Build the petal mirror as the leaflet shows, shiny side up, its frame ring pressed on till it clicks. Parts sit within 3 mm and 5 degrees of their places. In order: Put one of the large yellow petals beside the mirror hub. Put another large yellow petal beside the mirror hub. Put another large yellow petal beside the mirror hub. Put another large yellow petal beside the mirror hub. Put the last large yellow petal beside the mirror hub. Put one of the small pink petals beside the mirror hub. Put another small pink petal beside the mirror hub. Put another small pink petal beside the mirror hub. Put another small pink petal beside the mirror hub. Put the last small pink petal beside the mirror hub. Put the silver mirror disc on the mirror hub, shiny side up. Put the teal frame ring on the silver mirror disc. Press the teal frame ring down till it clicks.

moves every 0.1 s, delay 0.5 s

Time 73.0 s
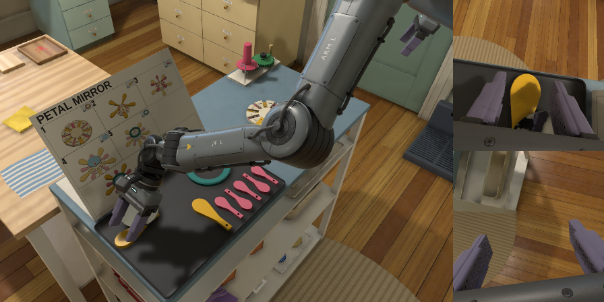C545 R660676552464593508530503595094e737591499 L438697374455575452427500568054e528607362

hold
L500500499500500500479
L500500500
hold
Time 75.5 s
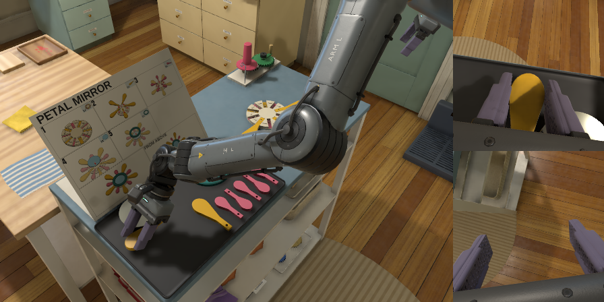C545 R661676552464593508530503595094e737591499 L444699369454575452428500569041e532605356

L530500544500511500500
L530501544500510500500
L531501545500510499500
L531500545500510499500
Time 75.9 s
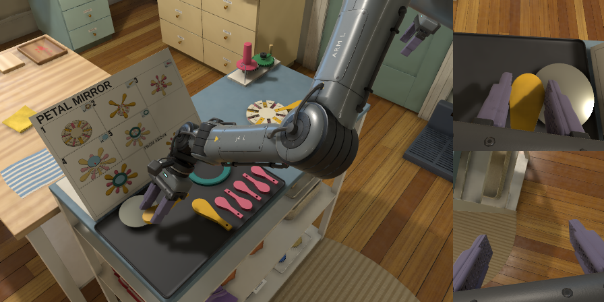C545 R660676552464593508530503595094e737591499 L455692386448575460439500579041e533599351

L530500545501510500500
L530501545501511500500
L531501544500511499500
L532501544500510499500
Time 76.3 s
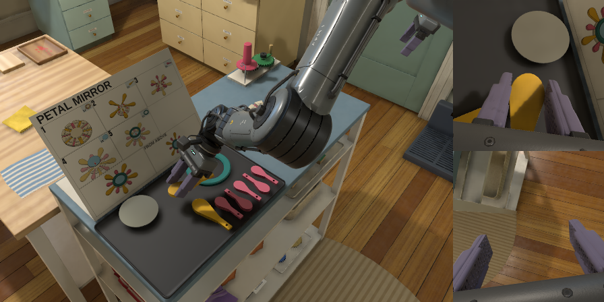C545 R660676552464593508530503595094e737591499 L469692405442575468452500588041e522595355

L532501544500510500500
L531500544500511500500
L531500545499511499500
L532501545499510499500
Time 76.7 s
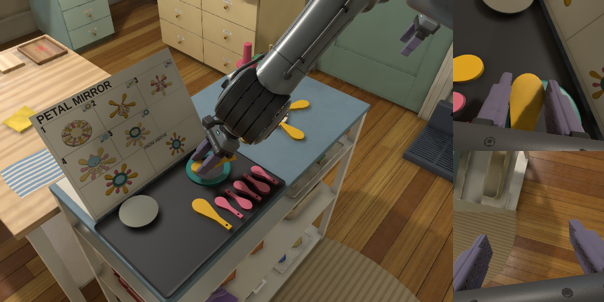C545 R660676552464593508530503595094e737591499 L481692423438575477465499594041e509595367

L533501545500510499500
L532500545500511500500
L531500544500511500500
L531500544500510500500
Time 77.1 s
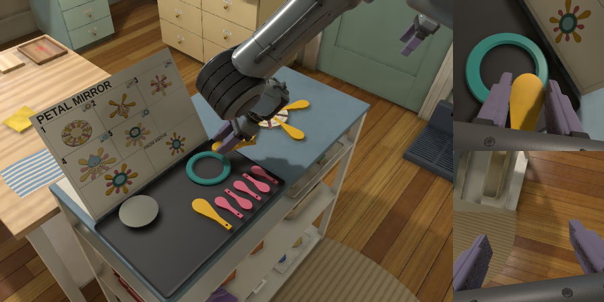C545 R660676553464593508530503595094e737591499 L496692445434575489483499599041e501598385

L532501544500510499500
L531503544500510499500
L528506541500510500500
L525508535500509500500
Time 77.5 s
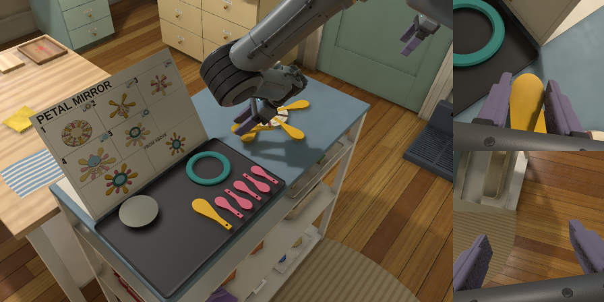C545 R660676552464593508530503595094e737591499 L509692462434575498497500600041e503604402

L517510523501506499500
L509511512501504499500
L503507505
L501502502500501500500
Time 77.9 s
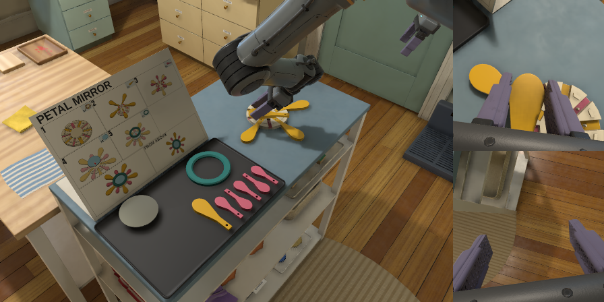C545 R660676552464593508530503595094e737591499 L525693484435575509514500599041e509610417

hold
hold
L492500501
L484500503
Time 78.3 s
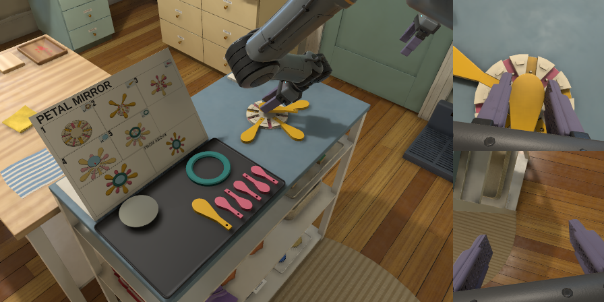C545 R660676552464593508530503595094e737591499 L532697495436575516524500597041e515612427

L477500505501500500500
L473501507502500499500
L468501508e493497490
L464501508502500499500e494498489
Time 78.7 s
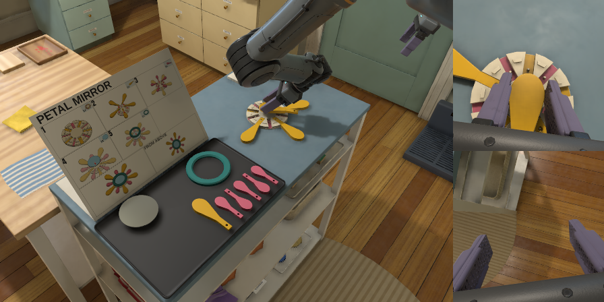C545 R660676552464593508530503595094e737591499 L533697496436575517525500597041e515612428

L465501508e493496492
L466501508502500500500
L471502508
L478504505
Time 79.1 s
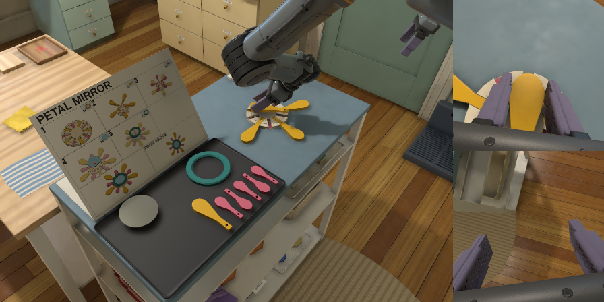C545 R660676552464593508530503595094e737591499 L523698498436575518525498597041e512611426

L487507503501500499500
L493507502
L498506500
L500505500
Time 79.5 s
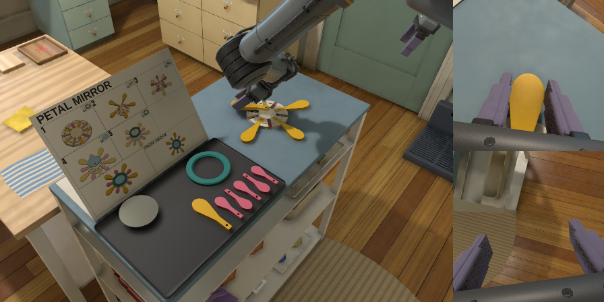C545 R660676552464593508530503595094e737591499 L508698502437575519525496597041e509609422

L500505501
L500504502
L501504501
L501503500500500500513
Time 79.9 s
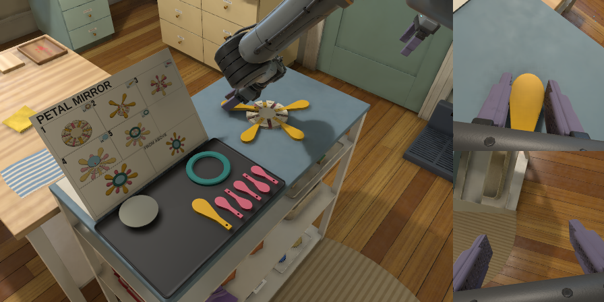C545 R660676552464593508530503595094e737591499 L501701504438576520524494597041e509609422

L500502500
hold
hold
hold
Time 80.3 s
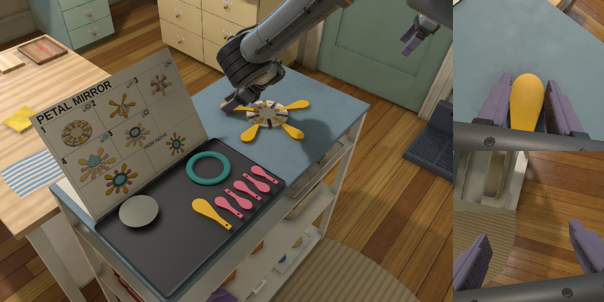C545 R660676552464593508530503595094e737591499 L501703504438575520525495597041e510610423

L500500499
hold
hold
hold
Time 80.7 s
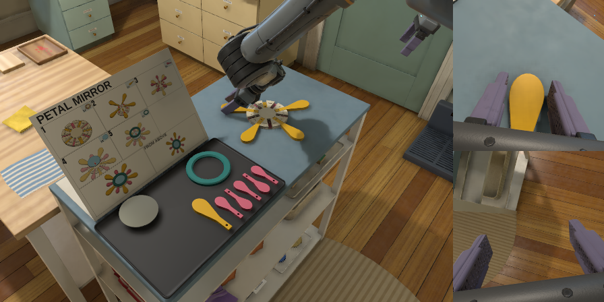C545 R660676552464593508530503595094e737591499 L501704504438575520525495597054e510610423

L500489499
L499479494500501500500
L496479478500504500500
L494484462499506500500
L492490451499506500500
L492495449499507500500
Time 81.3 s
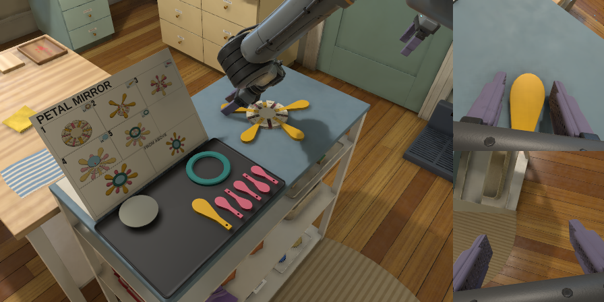C545 R660676552464593508530503595094e737591499 L501704504438576520525495597054e510610423

L492498448499507500500
L491500448499507500500
L491500448499507500500
L492500447499507500500
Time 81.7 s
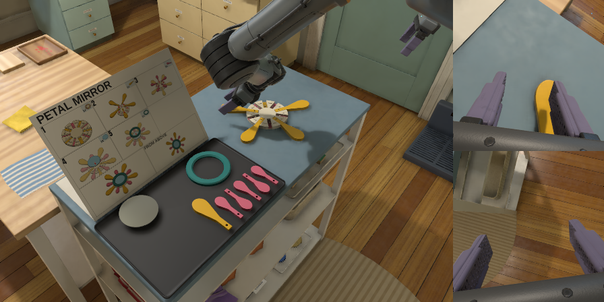C545 R660676552464593508530503595094e737591499 L500696495439576523530495595054e502603413

L492501447499507500500
L492501447499507501500
L492500448500506501500
L492500448500506500500
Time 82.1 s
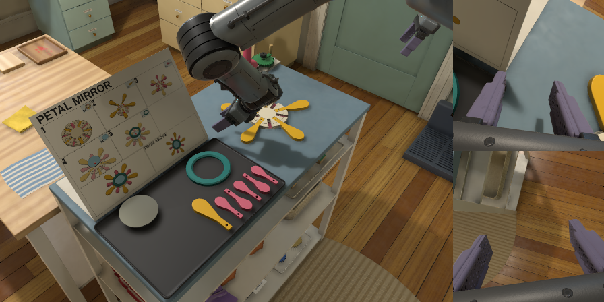C545 R660676552464593508530503595094e737591499 L495694469442576529541496591054e492590402

L492501447499507500500
L492501447499507501500
L492501448499507500500
L492501449499507500500
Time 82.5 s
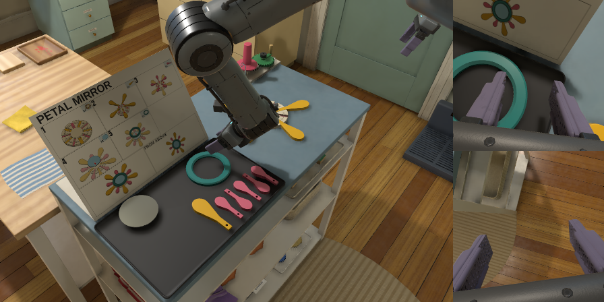C545 R660676552464593508530503595094e737591499 L492694445445576534550498586054e489581392

L492500452500506501500
L495501458500506500500
L496502469499504500500
L496502480499502500500
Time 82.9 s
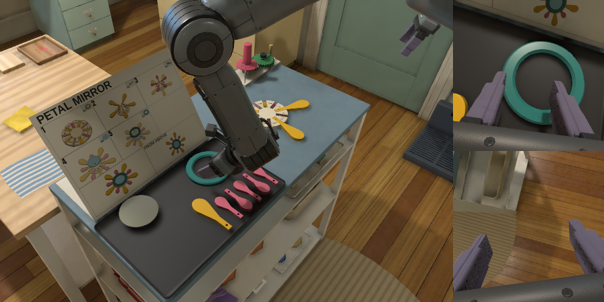C545 R660676552464593508530503595094e737591499 L488694425448576538558499582054e489575383

L499502491500501500500
hold
hold
hold
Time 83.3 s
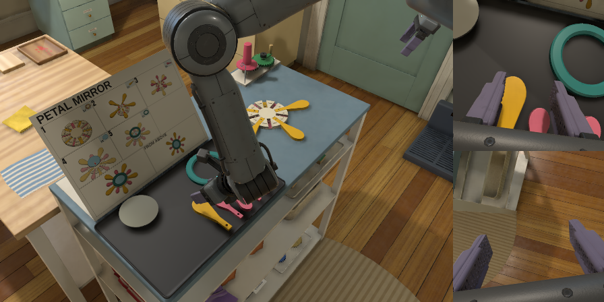C545 R660676552464593508530503595094e737591499 L485695402453577543566499575054e490572378

L496505503
L494509506
L495512506
L496514503
L498513501
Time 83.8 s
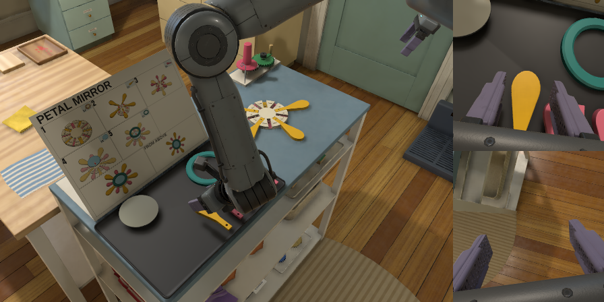C545 R660676552464593508530503595094e737591499 L484695398453577543567500574054e490573377

L500511501
L500506500
hold
L500500499
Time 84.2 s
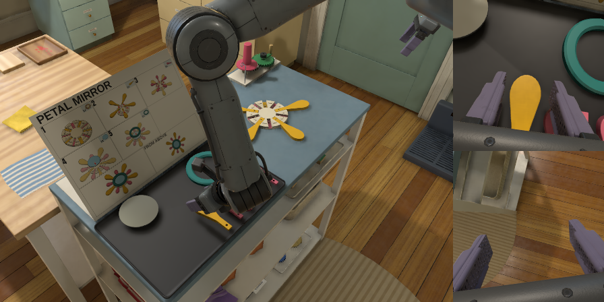C545 R660676552464593508530503595094e737591499 L483698400453577543567500574054e491575378

L500500499500500500479
hold
hold
hold
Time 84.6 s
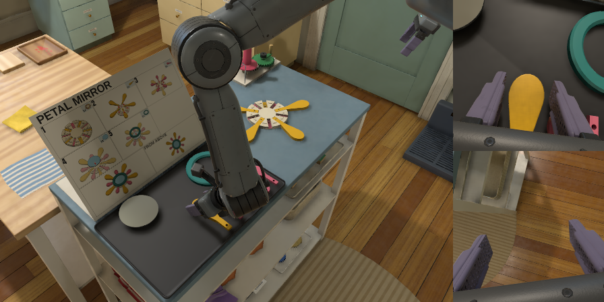C545 R660676552464593508530503595094e737591499 L482703401453577543567500574054e492579379

hold
hold
hold
hold
L501489501500501500490
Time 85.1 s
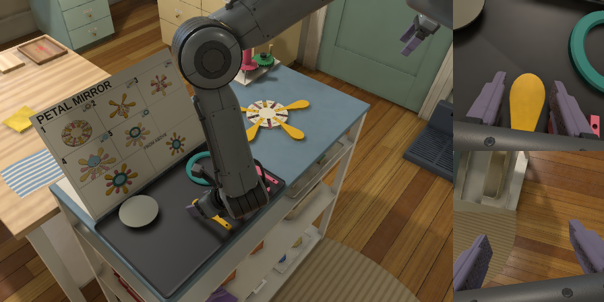C545 R660676552464593508530503595094e737591499 L482703400453577543567500574051e492579379

L503478505500502500500
L509476519500505500500
L518480536500508500500
L524487546500510500500
L525493549500511500500
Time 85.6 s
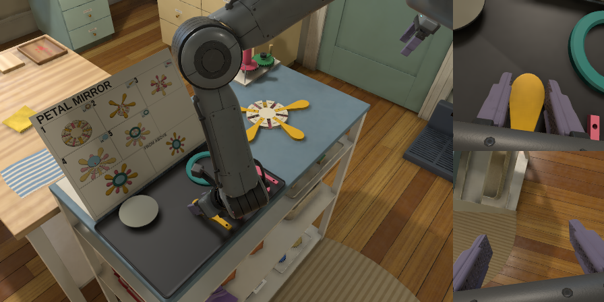C545 R660676552464593508530503595094e737591499 L482703400453577543568500574041e492579379

L526497550501511500500e497505512
L527499550501511500500
L527500550500511500500
L527500549500511500500
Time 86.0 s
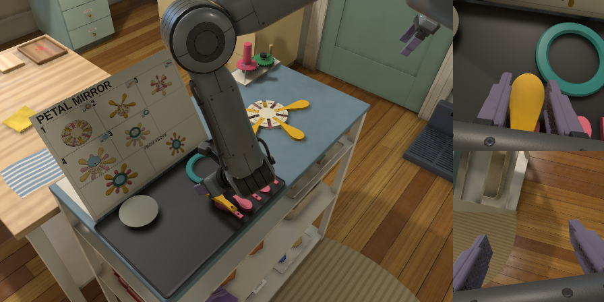C545 R660676552464593508530503595094e737591499 L488693411457577547574500568041e489571378

L526499550500511500500
L527500550500511499500
L527500549500511499500
L526500549500511500500e500512524
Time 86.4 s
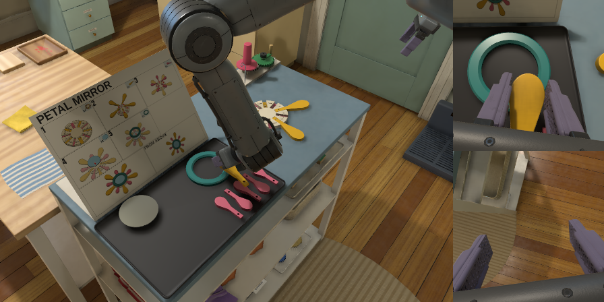C545 R660676553464593508530503595094e737591499 L500692433465577554584500554040e488573383

L526500549500511500500
L526500550500510500500
L527501549499510500500
L527502548500511500500
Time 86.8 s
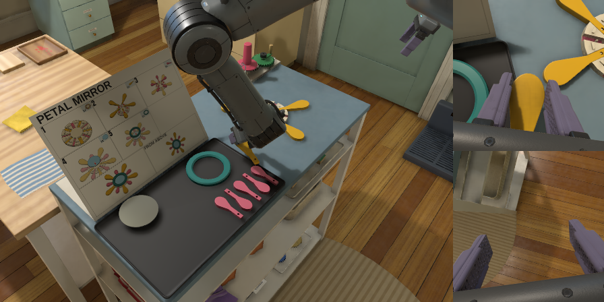C545 R660676552464593508530503595094e737591499 L512692455475577559592500539040e488578389

L524505544500510499500
L521508538500509499500
L515509527500507500500
L509510515500504500500e505506516
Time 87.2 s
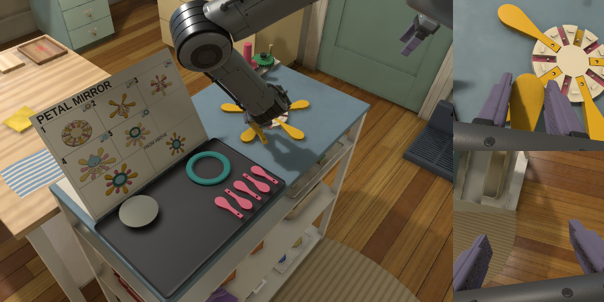C545 R660676552464593508530503595094e737591499 L524692477485577562597500524040e489584400

L503506505
L500502501
hold
hold
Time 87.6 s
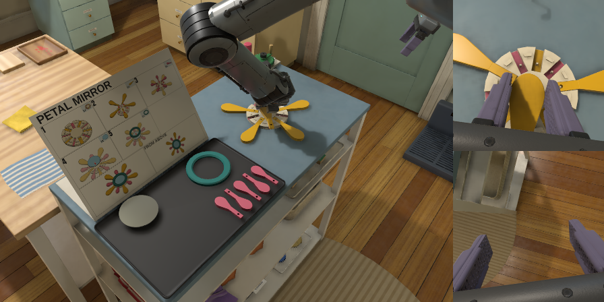C545 R660676553464593508530503595094e737591499 L534695496494577564600500509040e492590413

L500500507
L499500516
L498500524500501499500
L498501529
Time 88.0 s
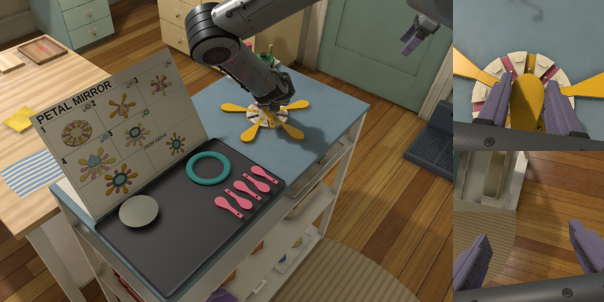C545 R660676552464593508530503595094e737591499 L535697498496577564600500507040e493592417

L497501533499500499500
L498501536499500498500
L497500537
L497501534500500499500
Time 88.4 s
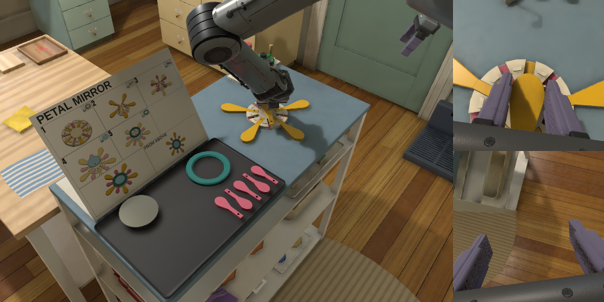C545 R660676552464593508530503595094e737591499 L535698503496577564600500507040e494592419

L498503529
L499505523500500499500
L499506513
L499507506
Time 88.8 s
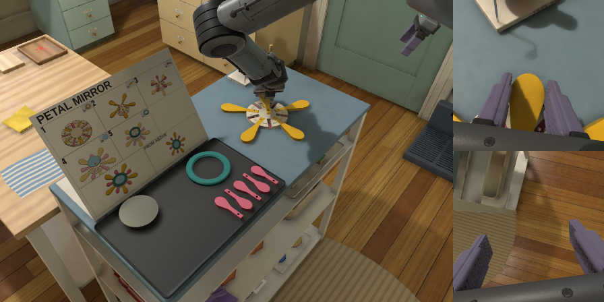C545 R660676552464593508530503595094e737591499 L534698516498577564600498506040e497594427

L500507502
L500506501
L501504500
L501504500
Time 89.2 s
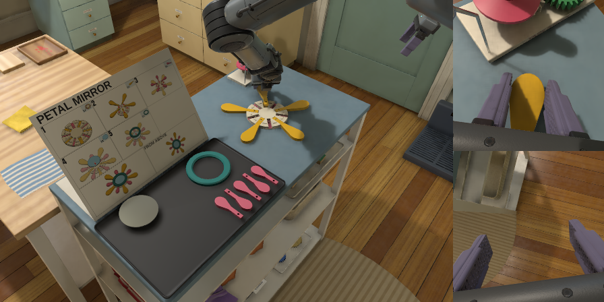C545 R660676553464593508530503595094e737591499 L533700530499577564600496506040e501596435

L501504500
L500503500500500500514
hold
hold
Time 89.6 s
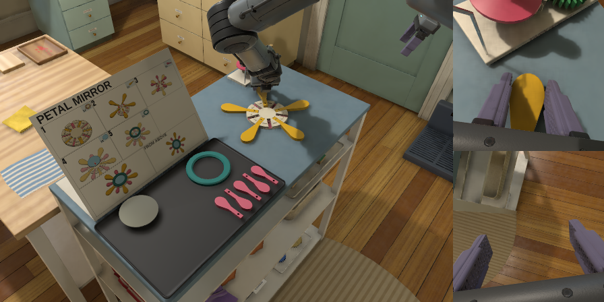C545 R660676552464593508530503595094e737591499 L533702531499577564600496506040e504598437

hold
hold
hold
hold
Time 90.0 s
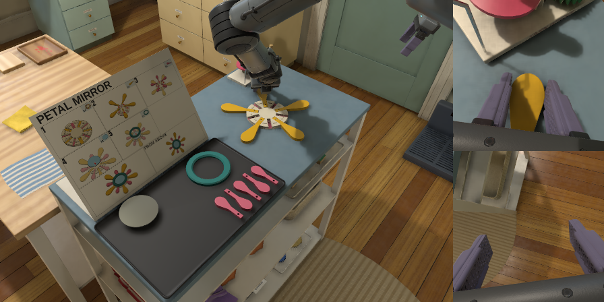C545 R660676552464593508530503595094e737591499 L534704531499577564600496506040e505599438

hold
L499490499500499500484
L499480495500498500500
L498479480499496500500
L498484463498493500500
L498490452497491500500e483490471
L498495448497490500500e486491471
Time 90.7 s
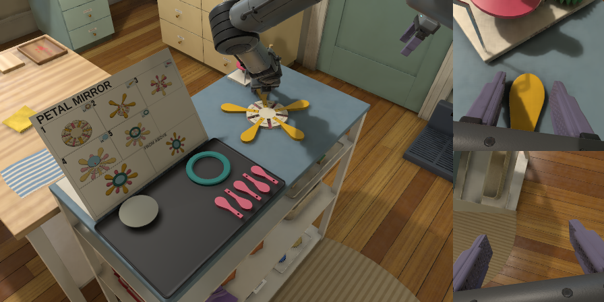C545 R660676552464593508530503595094e737591499 L533704531499577564600496506054e505599438

L497498448498490500500
L497501446497490500500
L497501446497490499500
L498501447498491499500
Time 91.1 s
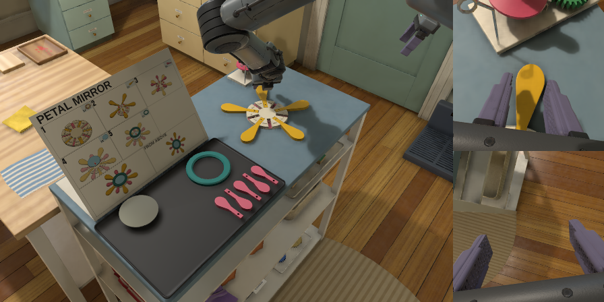C545 R660676553464593508530503595094e737591499 L532696522495578562599496513038e498594430

L497501447498491500500
L497501447497490500500
L497501447497490500500
L497501448498490499500
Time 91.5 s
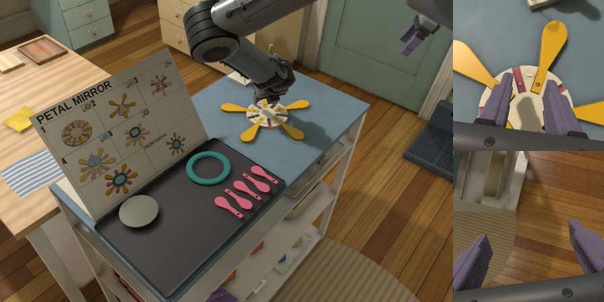C545 R660676552464593508530503595094e737591499 L531694499486581557596497528038e493591417

L497501447498490499500e500496482
L497501447497490499500
L498501448497490499500
L498501447498490500500
